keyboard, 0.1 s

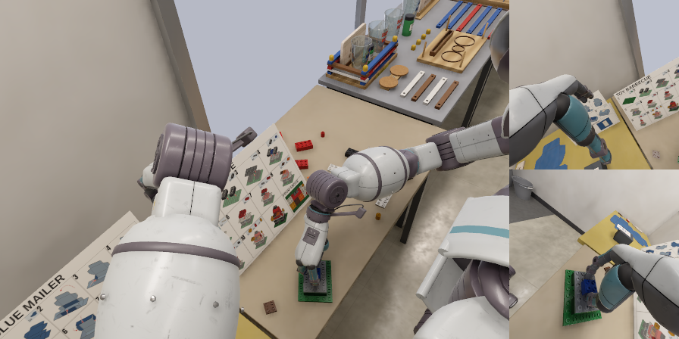R 39 993 501, -3 100 -3, -55 -4 -84, 12, tips 21 35 152, 46 79 155, 9 55 78. L -194 546 408, -1 100 0, 77 1 -64, 119, tips 22 14 152, 30 -130 154, 6 -130 154. Base. Camera 1052, -9 74 67, 99 12 0

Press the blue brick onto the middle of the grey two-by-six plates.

R> d1 r6 z10 thumb 0 -5 1 index -11 7 1 middle 0 0 3
